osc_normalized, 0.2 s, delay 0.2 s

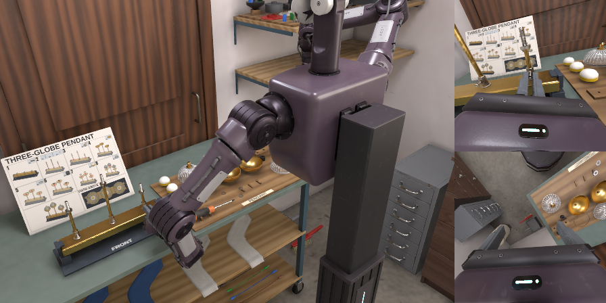R 424 -369 365, -7 -3 -100, 48 88 -6, 110. L 493 375 94, 100 1 0, 1 -96 -28, 8. Base. Camera -572 752 933, 72 -50 -49, -59 -81 -4

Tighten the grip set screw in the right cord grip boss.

[0.000, 0.000, 0.000, 0.000, 0.000, 0.000, -1.00, 0.000, 0.000, -0.003, 0.152, -0.007, 0.002, 0.59, 0.000, 0.000, 0.000]
